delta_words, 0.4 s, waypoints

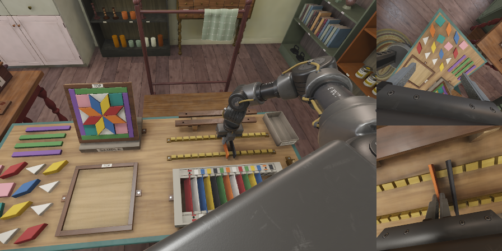R 202 758 476, 0 100 0, 100 0 8, 5. L -683 372 206, 2 100 -1, -55 2 83, 110. Camera 803, 2 80 60, 100 -3 0

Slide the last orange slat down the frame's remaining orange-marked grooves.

R right 16 up 50 near 18 tipleft 3 close 5 L left 1 down 2 tipaway 0
